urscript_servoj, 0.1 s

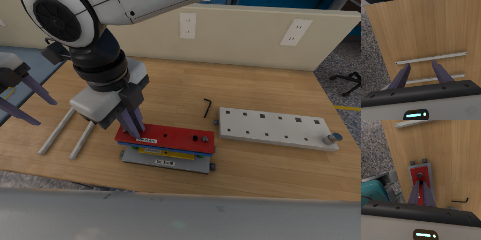R joints 119 -9 -101 91 120 -75 27, 315 121 135, 0 0 -100, 91 -41 0, 12. L joints 119 81 -117 102 -85 91 -76, 400 461 88, 0 0 -100, 99 -10 0, 73. Torso joints 342. Camera 141 2 449, 56 2 -83, 4 -100 0
servoj([2.0842, -0.1644, -1.7705, 1.5864, 2.0938, -1.3094, 0.4790]) # right
rq_move(231) # right
servoj([2.0764, 1.4167, -2.0376, 1.7803, -1.4896, 1.5875, -1.3291]) # left
rq_move(110) # left
set_torso([0.342])

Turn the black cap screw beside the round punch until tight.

servoj([2.1484, -0.1833, -1.8231, 1.5882, 2.1672, -1.2500, 0.9022]) # right
rq_move(211) # right
servoj([2.0734, 1.4172, -2.0396, 1.7813, -1.4915, 1.5827, -1.3288]) # left
set_torso([0.344])
